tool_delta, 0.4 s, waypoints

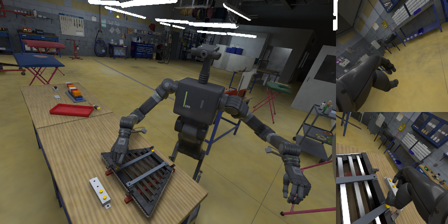R -146 622 609, 1 96 -29, -2 -29 -96, 14, tips 17 26 107, 17 68 108, 6 43 74, -10 40 66, -21 39 60. L 616 544 454, -8 93 -36, 19 37 91, 23, tips 16 -28 125, 24 -65 126, 6 -65 125, -10 -40 66, -22 -39 60. Base. Camera 1587, 7 43 90, 99 -15 0

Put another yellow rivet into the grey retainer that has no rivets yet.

R443573542525492536500t500500500i500500500m500500500r500500500l500500500 L500499501500500500499t500501500i500500500m500500500l500500500 B500500500
